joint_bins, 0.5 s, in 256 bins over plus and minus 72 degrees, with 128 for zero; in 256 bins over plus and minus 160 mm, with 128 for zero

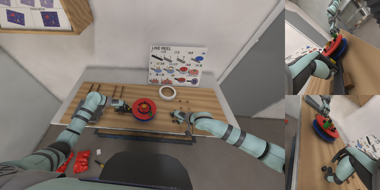R joints 22 55 -52 113 45 -44 33, 390 -168 43, 8 7 -99, 75 66 10, 10, tips 15 23 90, 15 53 91, 5 37 54. L joints 17 24 -11 83 100 -83 -47, 442 162 40, 8 -28 -96, -25 93 -29, 0, tips 12 -40 102, 18 -43 106, 3 -42 104. Torso joints 316. Base. Camera 93 6 658, 61 6 -79, 8 -100 -1

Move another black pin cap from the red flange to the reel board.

155 126 125 135 156 104 132 31 128 128 128 127 128 129 128 128 133 128 128 128 128 128 128 128 0 128 128 128 128 128 128 128 128 128 128 128 128 128
